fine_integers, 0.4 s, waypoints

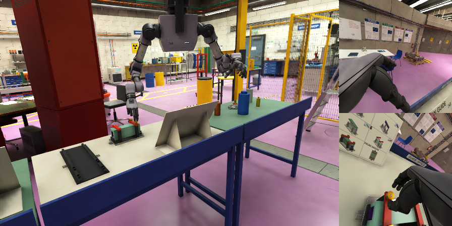R 303 -365 149, 0 0 -100, 99 12 0, 36, tips 15 21 124, 23 72 125, 5 73 126, -11 40 66, -27 38 59. L 459 262 427, 40 -63 -66, -92 -32 -24, 96, tips 15 12 123, 26 -105 124, 5 -106 125, -16 -106 122, -40 -102 103. Base. Camera 1669 -280 569, -95 11 -28, 12 99 -4
30316,-36548,14900,20866,23463,-46,3642,1467,2084,12399,2271,7184,12545,500,7269,12557,-1132,4018,6575,-2703,3752,5915,45932,26163,42722,20711,-16375,11192,9600,1508,1205,12307,2593,-10550,12441,500,-10627,12528,-1612,-10637,12167,-3974,-10208,10315,0,0,0

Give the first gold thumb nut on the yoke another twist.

30558,-36408,14835,20280,23991,4,3647,1476,2080,12396,2300,7199,12549,500,7275,12553,-1146,4012,6530,-2707,3750,5908,45930,26186,42701,20710,-16374,11188,9600,1500,1194,12310,2592,-10540,12445,500,-10616,12531,-1612,-10642,12165,-3972,-10203,10318,-1,-1,0
